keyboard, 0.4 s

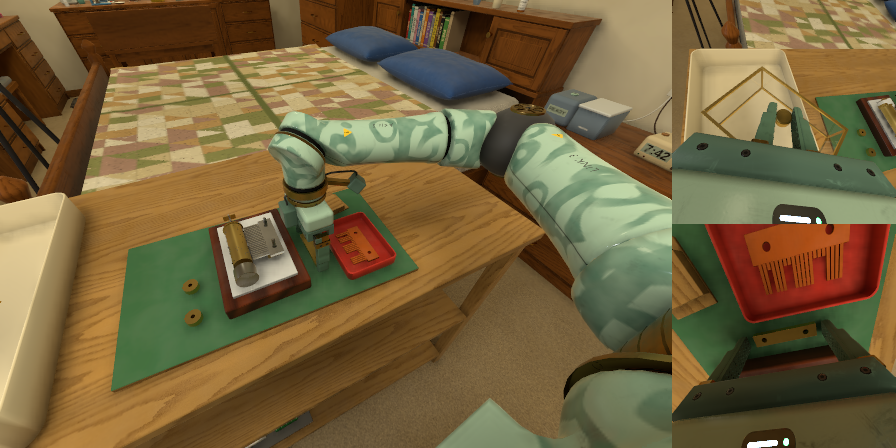R -48 401 344, 0 100 0, 44 0 -90, 99. L -522 232 156, -7 57 82, 100 0 8, 21. Base. Head -31 45. Camera 1226, 0 71 71, 100 0 0

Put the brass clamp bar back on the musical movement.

R> d1 f1 x25 L> x21
